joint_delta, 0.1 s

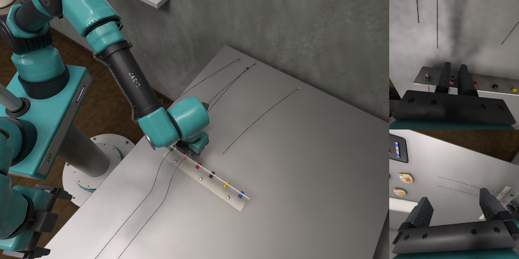R joints -2 4 124 -25 55 17, 432 -359 1074, 0 0 -100, 0 100 0, 94. L joints -30 58 82 -22 53 110, 666 -83 899, 0 0 -100, 90 -43 0, 18. Camera 736 -348 1564, -9 44 -89, 98 17 -2

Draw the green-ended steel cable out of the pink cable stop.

L499500501500500501482
